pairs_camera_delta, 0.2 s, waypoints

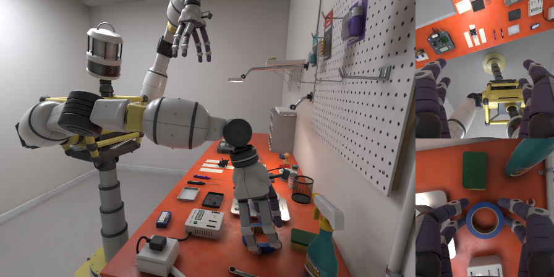R 191 298 661, 32 94 10, -35 22 -91, 76, tips 29 -54 233, 29 47 233, -29 65 235, -29 -66 235. L -79 -447 1131, 0 97 24, -51 20 -83, 202, tips 29 117 235, 29 -117 234, -29 -117 234, -29 117 234. Camera 1333, 0 -97 -24

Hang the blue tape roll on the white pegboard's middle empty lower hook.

R: position x=+0 y=-1 z=+0 grip=+1 thumb thumb_x=+0 thumb_y=-2 thumb_z=+1 index index_x=+0 index_y=+5 index_z=+1 middle middle_x=+0 middle_y=-14 middle_z=-2 ring ring_x=+0 ring_y=+14 ring_z=-2 | L: position x=+0 y=+0 z=+0
